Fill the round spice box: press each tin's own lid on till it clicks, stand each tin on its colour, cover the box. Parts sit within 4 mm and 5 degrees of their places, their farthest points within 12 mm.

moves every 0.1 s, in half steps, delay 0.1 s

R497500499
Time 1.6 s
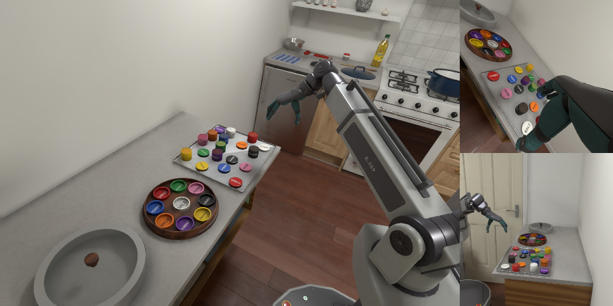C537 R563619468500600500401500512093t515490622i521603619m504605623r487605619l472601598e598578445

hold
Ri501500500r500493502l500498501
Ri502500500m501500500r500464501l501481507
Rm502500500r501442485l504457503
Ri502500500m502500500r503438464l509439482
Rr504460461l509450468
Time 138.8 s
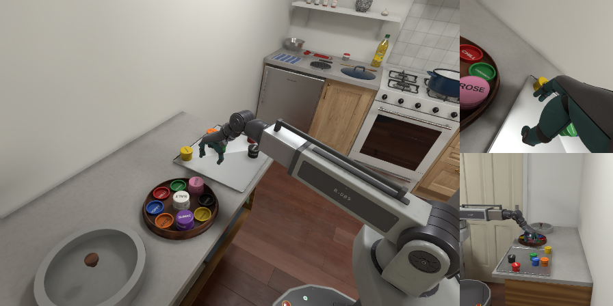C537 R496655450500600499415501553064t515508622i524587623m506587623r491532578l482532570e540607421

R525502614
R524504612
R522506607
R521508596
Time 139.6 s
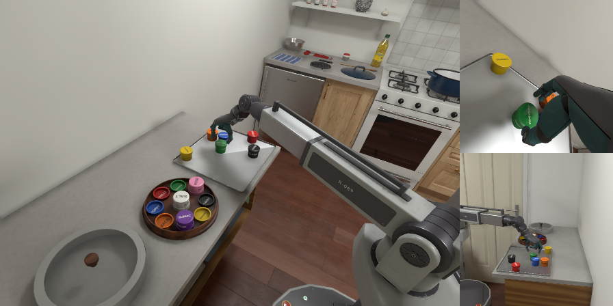C537 R504658484500600500415501553064t515508622i524587623m506587623r491532578l482532570e544609452

hold
hold
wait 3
R496500497
hold
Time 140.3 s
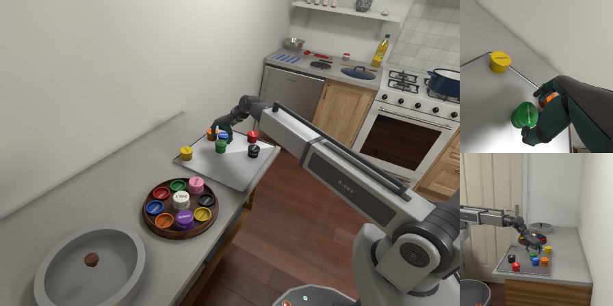C537 R504658484500600500416500553064t515508622i524587623m506587623r491532578l482532570e544609452

hold
hold
R500512500
R500526500
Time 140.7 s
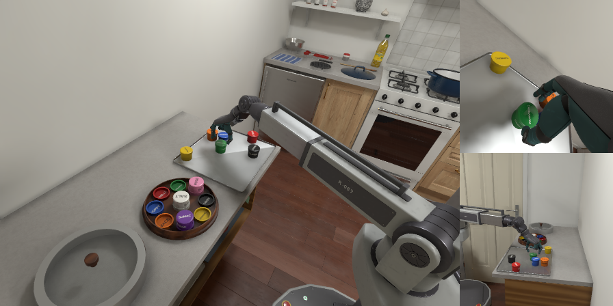C537 R504659483500600500415500553064t515508622i524587623m506587623r491532578l482532570e544610452

R499528498
R499522498
hold
hold
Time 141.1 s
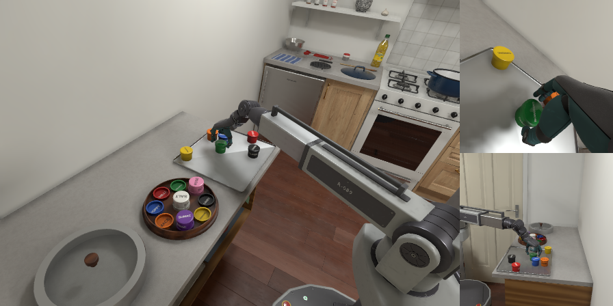C537 R504663483500600500415500553064t515508622i524587623m506587623r491532578l482532570e545614452

hold
Rt500502500i500497500m500496500
Rt500504500i500495500m500495500
R500502500m500495500
Rt500503500i500496500m500495500
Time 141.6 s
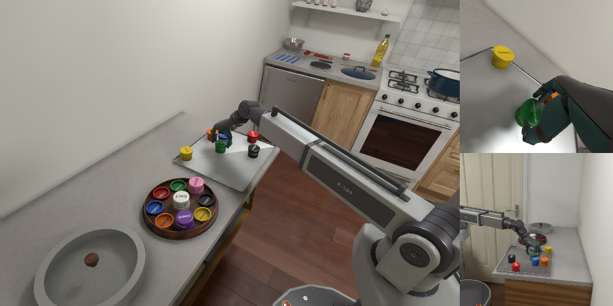C537 R504663483500600500415500553056t515511622i524583623m506582623r491532578l482532570e545614452

Rt500502500i500496500m500495500
Rt500502500i500496500m500495500
Rt500503500i500496500m500494500
Rt500499500i500495500m500499500
Ri500495500
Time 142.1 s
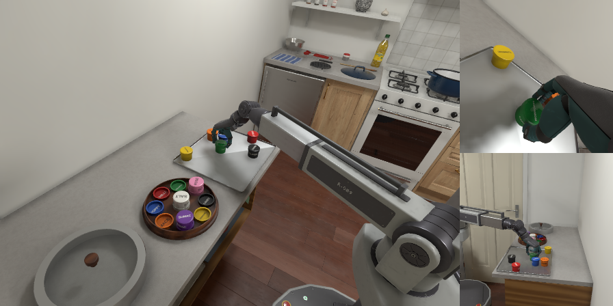C537 R504663483500600500415500553050t515513622i524578623m506578624r491532578l482532570e545614452

Rt500505500i499498500m500496499
Rt501517498i499495500m500491498r500499496l501500498
Rt502526495i499491499m500487497l501499496
Rt502527493i499489498m500487496r500499496l502499496
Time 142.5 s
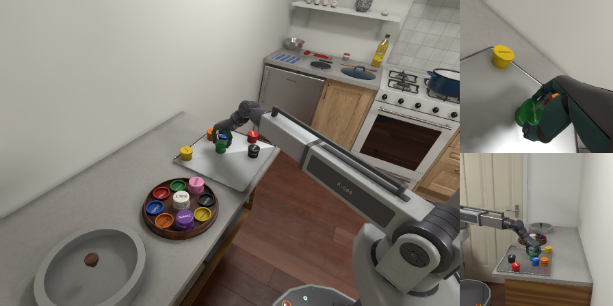C537 R504663483500600500415500553048t515514622i524577623m506577623r491531576l482532568e545614452

Rt502527494i499486498m500484496r500499496l502499496
R496490497r500499496l502500496
R493472494i498486498r500499496l501499496
R485458478502504499500m500485496r500499496l501499496
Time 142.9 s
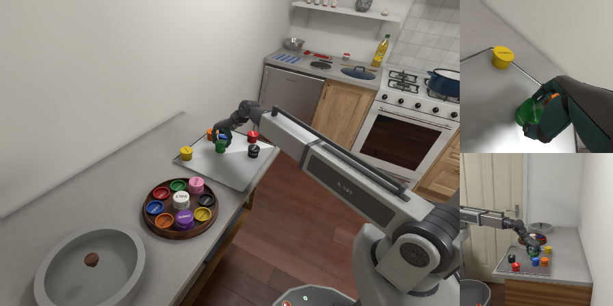C537 R504661483500600500416500553047t515514622i525576623m506576623r491530572l484531563e544612451

R474452455500506500500t502527493r500499496l500499496
R461458432500510500500
R451470415500512500500r500499496
R445482407500514500500r500500496l500501499
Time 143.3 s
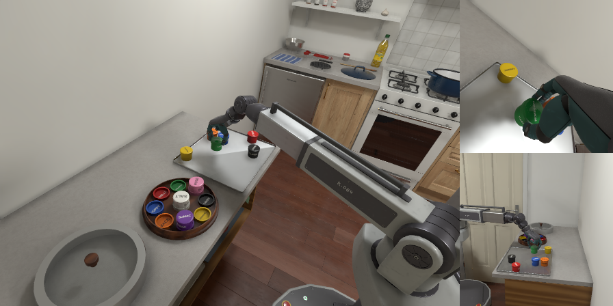C537 R497653470501600500419500559047t515514622i524576623m506576623r492529569l483530559e538605438

R443488403500514500500
R443494403500514500500r500500496l500501499
R445498402500514500500
R446500404500514500500
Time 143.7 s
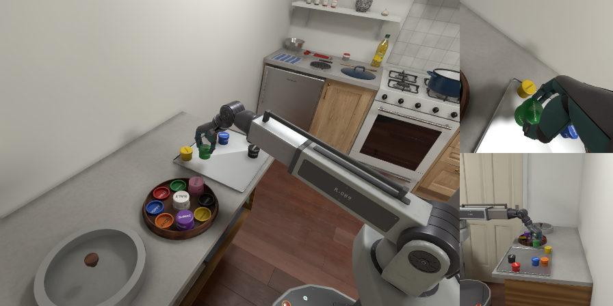C537 R486651450500600501426500567047t515515622i524576623m506576623r492529566l483531557e528604418

R446500404498514501500
R444502405498514501500
R444502405498514501500
R448504409500512500500
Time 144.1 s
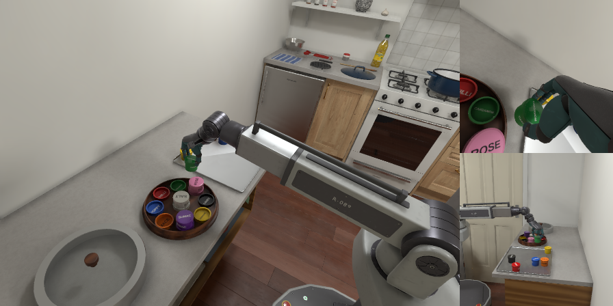C537 R474651430500600500434500575047t515515622i524576623m506576623r492528565l483531557e518604400

R455504419499512498500
R466508441499508498500
R480512467498504501500
R492512488498502501500
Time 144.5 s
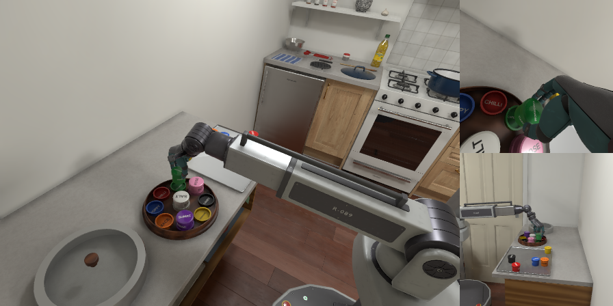C537 R467653417500600500438500579047t515515622i524576623m506576623r492528565l483531557e510605388

R496508497
hold
hold
hold
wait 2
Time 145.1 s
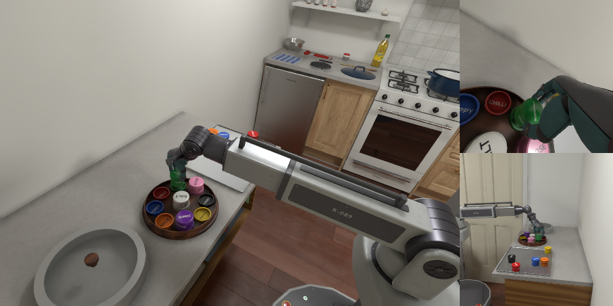C537 R467654417500600500439500579047t515515622i524576623m506576623r492528565l483531557e510606388

R501500502
hold
hold
R498500501502500499500
hold
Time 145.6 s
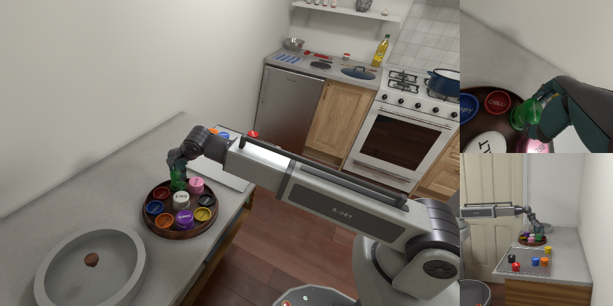C537 R467654417500600500439500579047t515515622i524576623m506576623r492528565l483531557e510606388

hold
hold
R501508502
R502516504
R501524502
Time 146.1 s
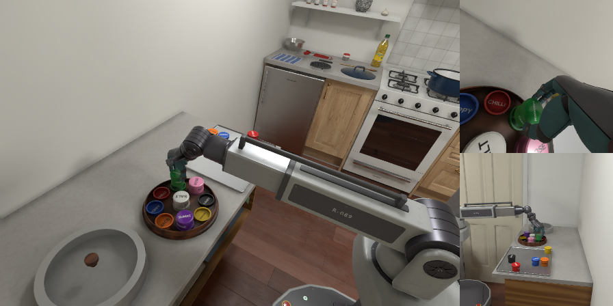C537 R467655417501600501439500579047t515515622i524576623m506576623r492528565l483531557e510608388

R500526500
R500524500
R498520501
R498512501
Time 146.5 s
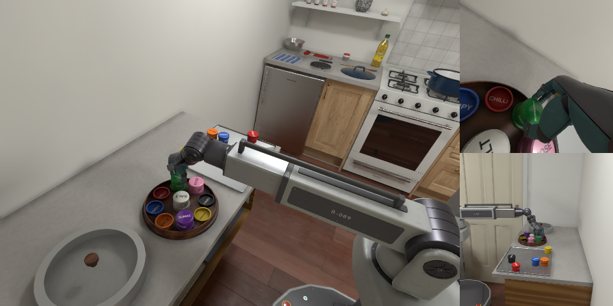C537 R467660417501600501439500579047t515515622i524576623m506576623r492528565l483531557e510612388

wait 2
Rt500514497i499494499m500492498
Rt500499500i500499500m500499500r500500499
Ri500501500m500501500r500500499
Rt500499500r499500500
Rt500499500i500501500m500501500r499500500
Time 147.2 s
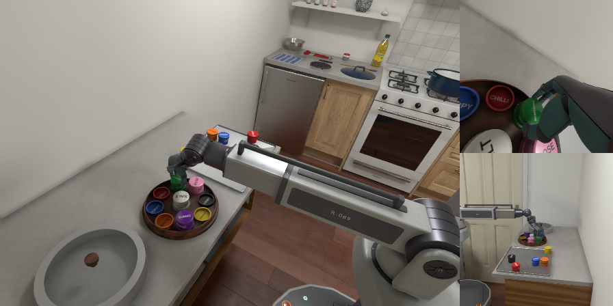C537 R467661417501600501439500579051t516512622i525579623m506578623r491528566l483531557e510612388

Rm500501500r500500499
Rt500495500i500505500m500505500r501500500l500500501
Rt499492499i499508500m500509499r500501506l500500502
Rt499494499r500501507l500500508
Rt499499500r500501505l500501510
Rt500502500r500502507l499501507
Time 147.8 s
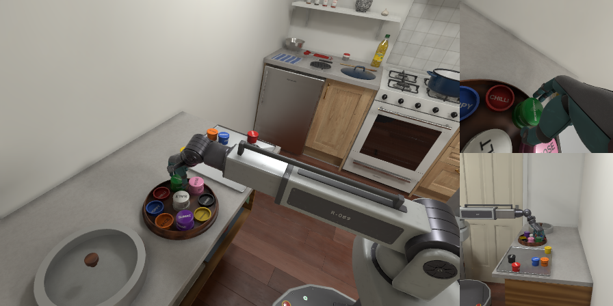C537 R467661417501600501439500579066t515505622i524586623m506587623r492529571l483531561e510612388

Rl499501505
R500490500r500501503
R500472500r500501502l500501504
R502466514500502500500
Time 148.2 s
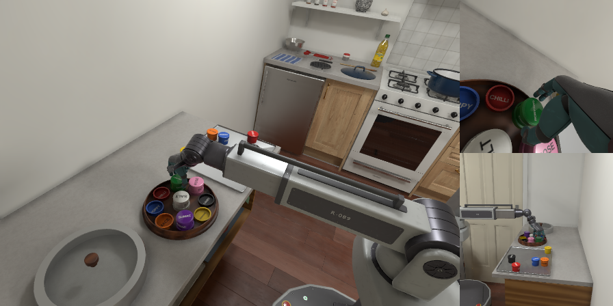C537 R467660417500600501439500579064t515508622i524587623m506587622r492531576l482532568e510610388

R508472536500506500500
R517486565500508500500
R525494590500512500500
R531498607500516500500
